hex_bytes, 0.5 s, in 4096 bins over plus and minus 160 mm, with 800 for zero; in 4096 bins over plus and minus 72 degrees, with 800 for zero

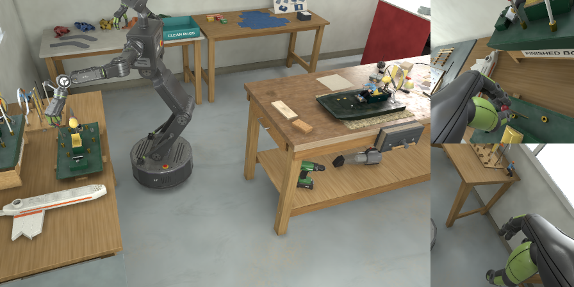R -697 937 2598, 0 100 -1, -66 -1 -75, 64, tips 15 7 124, 24 86 125, 6 87 126, -10 41 66, -21 39 59. L -795 1017 1429, 0 100 0, 40 0 91, 5, tips 16 -35 124, 24 -54 125, 6 -57 126, -10 -43 56, -22 -42 51. Base. Camera 1231, 1 62 78, 100 -1 0

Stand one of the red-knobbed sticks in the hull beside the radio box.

8038057FE8008008005378008008008008008008008008008008008008008008005C866E9898007F26E0FFF7F282F8198007F58107FE7F1803800800800800800800800800800
